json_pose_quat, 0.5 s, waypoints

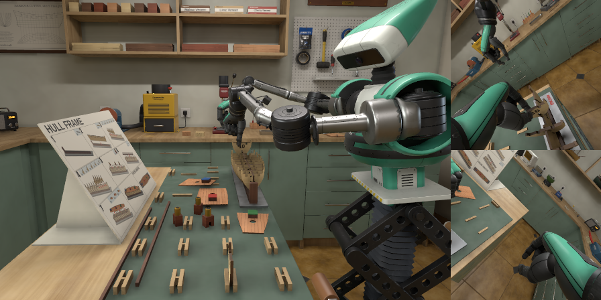R 547 -439 173, 0 0 -100, 96 29 0, 4, tips 15 33 124, 16 61 125, 6 44 74, -10 40 66, -21 39 60. L 482 -212 132, -1 -6 -100, -21 98 -5, 0, tips 15 -38 124, 16 -53 125, 7 -45 63, -10 -43 56, -22 -42 51. Base. Camera 442 970 335, 8 -98 -19, -100 -8 1
{"right": {"position": [0.547, -0.439, 0.173], "rotation": [0.000, -0.596, -0.803, 0.003], "gripper": 0.004, "thumb": [0.015, 0.033, 0.124], "index": [0.016, 0.061, 0.125], "middle": [0.006, 0.044, 0.074], "ring": [-0.010, 0.040, 0.066], "little": [-0.021, 0.039, 0.060]}, "left": {"position": [0.482, -0.212, 0.132], "rotation": [0.006, 0.105, -0.994, 0.027], "gripper": 0.000, "thumb": [0.015, -0.038, 0.124], "index": [0.016, -0.053, 0.125], "middle": [0.007, -0.045, 0.063], "ring": [-0.010, -0.043, 0.056], "little": [-0.022, -0.042, 0.051]}, "base": [0.000, 0.000, 0.000]}

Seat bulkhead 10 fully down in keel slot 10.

{"right": {"position": [0.546, -0.439, 0.173], "ring": [-0.010, 0.040, 0.065]}, "left": {"position": [0.482, -0.212, 0.110], "rotation": [0.003, 0.101, -0.994, 0.030], "gripper": 0.001, "thumb": [0.018, -0.050, 0.120], "index": [0.018, -0.041, 0.121], "ring": [-0.010, -0.044, 0.056], "little": [-0.021, -0.041, 0.052]}}
